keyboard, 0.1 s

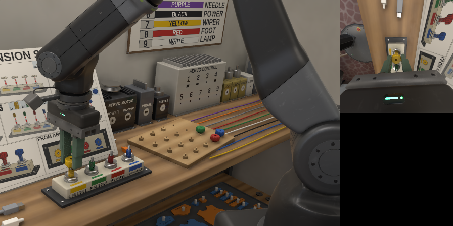R -160 410 771, 0 100 0, -78 0 63, 26. Base. Camera 492, 4 34 94, 99 -11 0

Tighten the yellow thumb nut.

> e12 x12
